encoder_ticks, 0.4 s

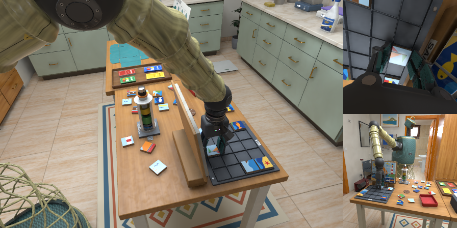R joints 129 44 3 91 -47 -40 -52, 712 -589 32, 0 0 -100, -83 56 0, 55. Torso joints 662. Base. Camera 238 -891 653, 53 57 -63, 70 -71 -6
3514,2554,2078,3082,1510,1591,1451,55,662,0,0,2048

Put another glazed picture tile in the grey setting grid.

3522,2554,2081,3078,1513,1579,1445,55,662,0,0,2048
